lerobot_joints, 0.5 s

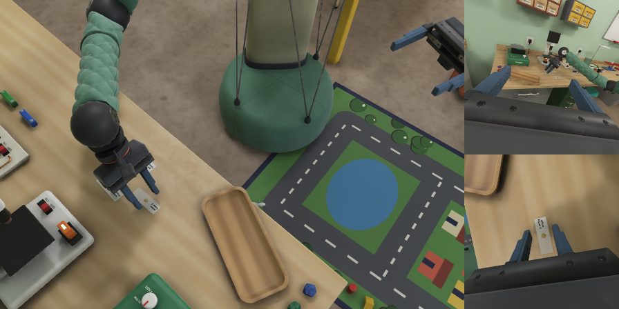R joints 25 37 -12 92 56 -87 147, 831 -433 29, 31 32 -89, 72 -70 0, 39. L joints 22 39 -21 122 -89 41 -31, 702 109 287, 42 -91 -7, -91 -42 3, 110. Torso joints 667. Camera 1218 -260 845, -51 2 -86, 3 100 1
{"right_j1.pos": 25.4, "right_j2.pos": 37.1, "right_j3.pos": -11.8, "right_j4.pos": 92.1, "right_j5.pos": 55.5, "right_j6.pos": -87.2, "right_j7.pos": 147.4, "right_grip.pos": 36, "left_j1.pos": 21.6, "left_j2.pos": 39.4, "left_j3.pos": -20.9, "left_j4.pos": 122.2, "left_j5.pos": -89.5, "left_j6.pos": 40.6, "left_j7.pos": -31.2, "left_grip.pos": 100, "t1.pos": 666.8}

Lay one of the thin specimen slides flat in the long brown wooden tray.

{"right_j1.pos": 24.7, "right_j2.pos": 36.7, "right_j3.pos": -11.7, "right_j4.pos": 91.1, "right_j5.pos": 55.5, "right_j6.pos": -86.0, "right_j7.pos": 146.6, "right_grip.pos": 36, "left_j1.pos": 21.6, "left_j2.pos": 39.4, "left_j3.pos": -20.9, "left_j4.pos": 122.1, "left_j5.pos": -89.4, "left_j6.pos": 40.6, "left_j7.pos": -31.2, "left_grip.pos": 100, "t1.pos": 666.8}
